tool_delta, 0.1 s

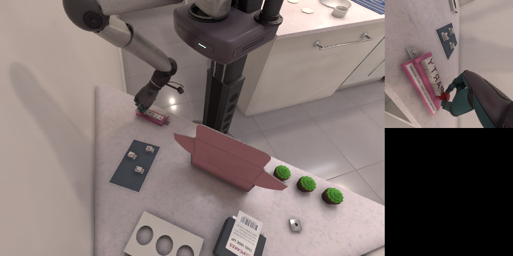R -234 650 558, -55 82 18, -31 0 -95, 8, tips 16 29 124, 16 60 126, 7 45 63, -10 43 56, -22 42 51. Base. Camera 693, 1 82 57, 100 -1 0

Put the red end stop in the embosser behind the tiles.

R504500505500500500492t501510498i501491497m500500500r500500500l501499500
